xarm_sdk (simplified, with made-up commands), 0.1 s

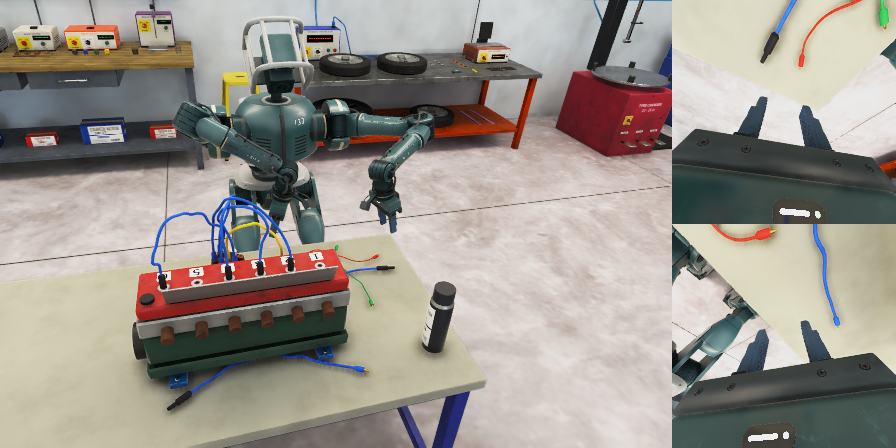R 380 -75 130, -8 -20 -98, 94 -34 0, 46. L 454 283 143, -5 24 -97, -97 -24 -1, 46. Base. Camera 1606 -260 954, -80 25 -54, 27 96 5
right.set_servo_cartesian([380.1, -74.6, 129.6, -179.9, 12.5, 69.9])
right.set_gripper_position(357)
left.set_servo_cartesian([453.8, 282.9, 143.5, -179.5, 13.9, -76.2])
left.set_gripper_position(357)
base.move(0.0, 0.0, 0.0)

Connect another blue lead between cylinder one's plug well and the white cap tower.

right.set_servo_cartesian([402.6, -107.6, 114.1, -180.4, 21.0, 74.8])
left.set_servo_cartesian([466.2, 276.2, 124.9, -179.6, 22.1, -81.7])
base.move(0.0, -0.1, 0.0)
